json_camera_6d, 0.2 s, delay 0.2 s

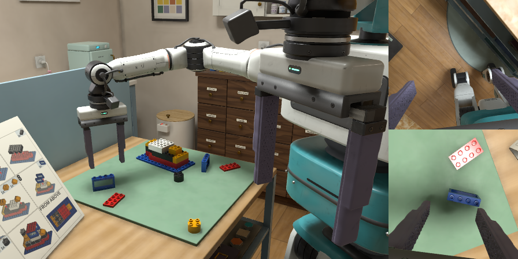R -257 92 1028, 0 94 33, -89 15 -43, 77. L 121 80 407, 0 94 33, -42 -30 86, 128. Base. Camera 1354, 0 -94 -33
{"right": {"position": [-0.257, 0.092, 1.028], "rotation": [0.459, 0.293, -0.839, -0.889, 0.155, -0.432], "gripper": 0.077}, "left": {"position": [0.121, 0.080, 0.407], "rotation": [-0.909, 0.134, -0.396, -0.418, -0.299, 0.858], "gripper": 0.128}, "base": [0.000, 0.000, 0.000]}

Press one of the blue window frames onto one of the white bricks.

{"right": {"position": [-0.266, 0.105, 1.012], "rotation": [0.379, 0.306, -0.873, -0.925, 0.123, -0.359], "gripper": 0.077}, "left": {"position": [0.121, 0.080, 0.407], "rotation": [-0.909, 0.135, -0.395, -0.418, -0.299, 0.858], "gripper": 0.128}, "base": [0.000, 0.000, 0.000]}
